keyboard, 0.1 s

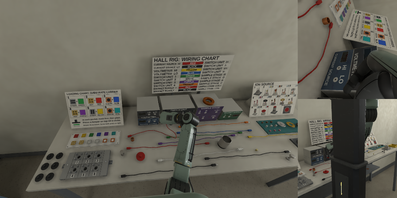R 122 720 562, 7 80 60, -99 -3 17, 9, tips 18 36 149, 21 77 150, 8 52 83, -13 50 74. Base. Head 86 42. Camera 841, 0 67 74, 100 0 0

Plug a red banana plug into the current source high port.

> a8 r2 s3 k2 e3 thumb 1 0 0 middle -1 0 2
